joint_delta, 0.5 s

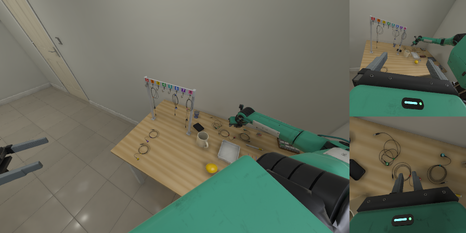R joints -29 68 15 92 -126 56 34, 437 -719 115, 32 -25 -91, -53 -84 4, 24. L joints 15 57 -3 120 129 -62 137, 474 228 466, 13 -98 -15, -97 -16 18, 110. Torso joints 767. Base. Head -29 44. Camera 125 -41 782, 63 -35 -69, -48 -88 0

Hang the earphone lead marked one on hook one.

R605438390412432463570500 B500500500
